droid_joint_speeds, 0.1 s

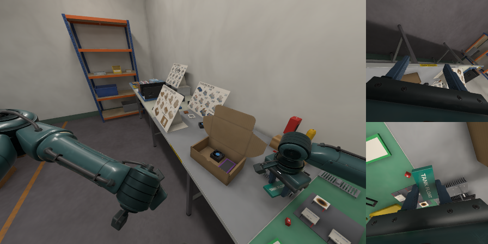R joints 57 69 -61 121 69 -101 121, 387 -342 117, 5 -21 -98, 96 28 -1, 39. L joints 97 30 -107 138 53 -95 64, 375 108 153, 58 12 -81, 57 66 50, 80. Torso joints 391. Base. Camera 120 1 544, 86 1 -50, 1 -100 0

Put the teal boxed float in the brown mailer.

[0.24, -0.75, -0.10, -0.56, -0.24, -0.14, -0.45, 0.70, 0.00, 0.00, 0.00, 0.00, 0.00, 0.00, 0.00, 0.27, 0.000, 0.000, 0.000, 0.00]
